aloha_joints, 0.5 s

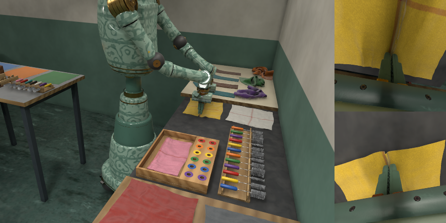R joints 27 -11 -18 49 151 92 89, 441 -69 16, 0 0 -100, -100 8 0, 2. L joints 40 8 -62 49 64 -82 -33, 454 112 14, -1 0 -100, -100 8 1, 2. Torso joints 500. Base. Camera 513 -1419 646, -18 88 -43, 97 22 5
[0.705, 0.132, -1.084, 0.854, 1.111, -1.435, -0.577, 0.02, 0.473, -0.198, -0.317, 0.859, 2.632, 1.601, 1.551, 0.02, 0.500, 0.000, 0.000, 0.000]

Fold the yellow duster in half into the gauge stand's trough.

[0.703, 0.191, -1.065, 1.019, 1.158, -1.571, -0.474, 0.01, 0.443, -0.166, -0.366, 1.033, 2.591, 1.783, 1.494, 0.01, 0.501, 0.000, 0.000, 0.000]
